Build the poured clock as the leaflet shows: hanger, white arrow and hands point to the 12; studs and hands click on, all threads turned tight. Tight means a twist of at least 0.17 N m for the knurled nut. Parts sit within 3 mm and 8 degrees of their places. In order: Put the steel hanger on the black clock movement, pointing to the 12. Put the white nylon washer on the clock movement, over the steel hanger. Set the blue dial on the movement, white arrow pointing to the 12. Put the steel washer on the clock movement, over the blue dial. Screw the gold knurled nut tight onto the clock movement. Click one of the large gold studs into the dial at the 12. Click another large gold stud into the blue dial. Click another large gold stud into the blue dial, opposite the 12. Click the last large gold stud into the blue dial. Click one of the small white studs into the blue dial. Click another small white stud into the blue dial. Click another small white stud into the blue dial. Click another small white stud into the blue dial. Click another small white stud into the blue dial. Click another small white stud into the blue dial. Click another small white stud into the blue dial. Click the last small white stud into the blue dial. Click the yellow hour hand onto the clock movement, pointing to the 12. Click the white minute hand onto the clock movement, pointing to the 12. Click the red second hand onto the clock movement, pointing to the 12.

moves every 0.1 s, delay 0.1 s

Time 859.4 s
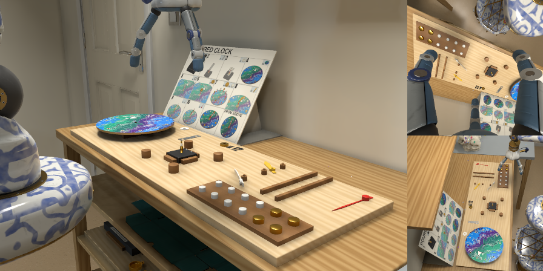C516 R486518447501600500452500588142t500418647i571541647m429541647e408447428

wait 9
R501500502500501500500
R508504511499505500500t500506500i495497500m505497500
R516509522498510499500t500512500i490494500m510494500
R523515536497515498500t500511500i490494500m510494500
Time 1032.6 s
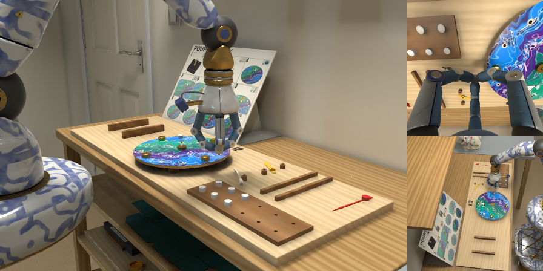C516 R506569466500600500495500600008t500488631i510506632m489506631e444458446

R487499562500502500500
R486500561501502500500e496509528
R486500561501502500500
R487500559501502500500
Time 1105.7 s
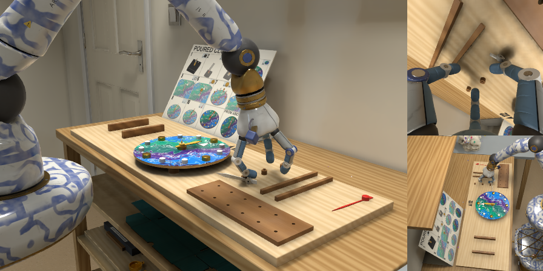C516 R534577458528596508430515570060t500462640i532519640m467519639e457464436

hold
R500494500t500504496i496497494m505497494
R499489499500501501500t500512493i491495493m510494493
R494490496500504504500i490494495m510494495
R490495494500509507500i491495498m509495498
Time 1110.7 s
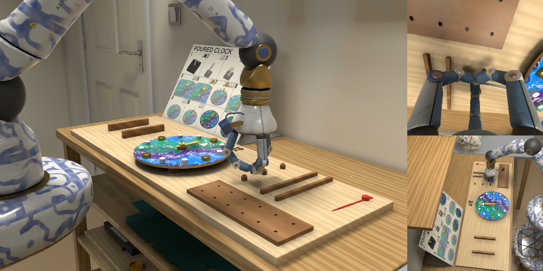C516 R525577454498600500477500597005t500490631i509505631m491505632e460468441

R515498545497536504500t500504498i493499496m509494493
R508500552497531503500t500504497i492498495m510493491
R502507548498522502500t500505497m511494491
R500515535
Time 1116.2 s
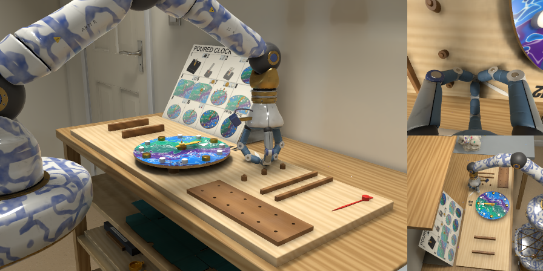C516 R535583482501599490490510599011t500487633i513507633m488507633e468484461

Rt500504500
Rt500504500
Rt500500499i497498499m503498499
Rt500500499i495497497m505497497
R500501500t500501499m506496497
R500498499m505497498
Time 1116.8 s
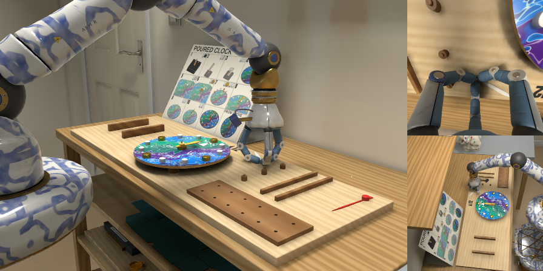C516 R535583482501599490490510599009t500491631i513507632m488507632e468484461

R500493499t500503499i494497497m506497497
R500487500t500503498
R499481501t500504498i493496496m507498495
R496472501t500504497i492496495m508497495
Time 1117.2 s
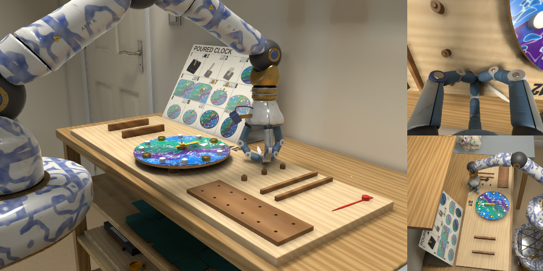C516 R535581482501599490490511599008t500491632i513507632m489506632e467483461

R490466502500501500500t500505497m509497494
R473472505500508500500i491495494e476476501
R456483508500517501500i490494494m510496493e468473504
R446492510500525501500t500506496i490494493m511496492
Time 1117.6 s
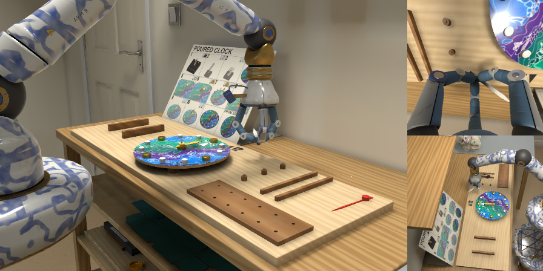C516 R529569483501599490495510599008t500491632i513508632m489506632e460475460

R444497510500531501500i489494492m512496491
R444499510499534501500t500507495i488493491m513495491
R445499510498535502500
R449500510498534502500t500508494i487492490m514495489
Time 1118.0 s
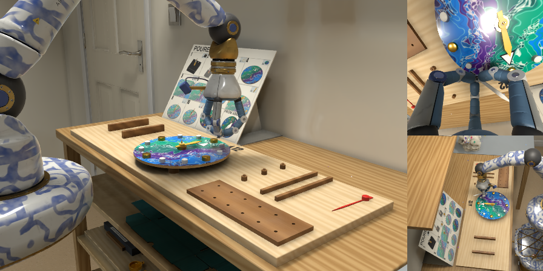C516 R506567488497600491535510593008t500491632i513508632m489506632e446465462

R456502508498533502500
R467504506498529502500
R479506504498522501500
R490505502499513501500
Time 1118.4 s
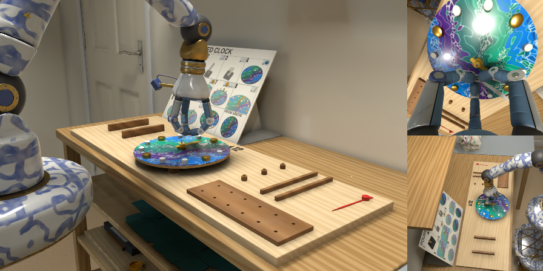C516 R487568492491599492573512567008t500492632i513508632m489506632e436460462

hold
hold
hold
R500497503
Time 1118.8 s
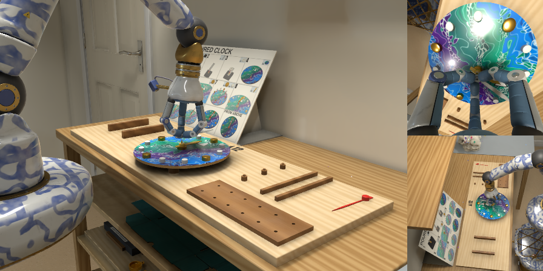C516 R485569493489599492580514558008t500492632i513508632m489506632e436460463

R499494509
R497495520
R496497531
R495499540
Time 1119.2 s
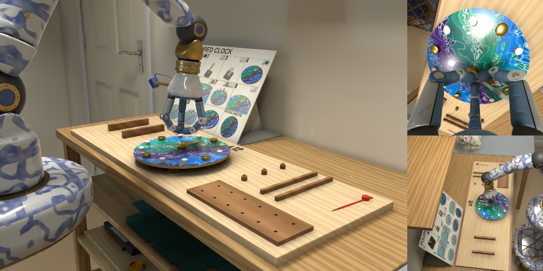C516 R484567497489599492580514558008t500492632i513508632m489506632e435461464

R494500545t500508495m515496489
R493501548
R493501548
R493500547
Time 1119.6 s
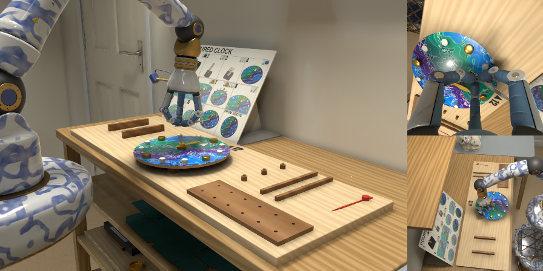C516 R482567515489599492580514558008t500492632i513508632m489506632e436466473

R493501547
R494507543
R495514536
R497518521
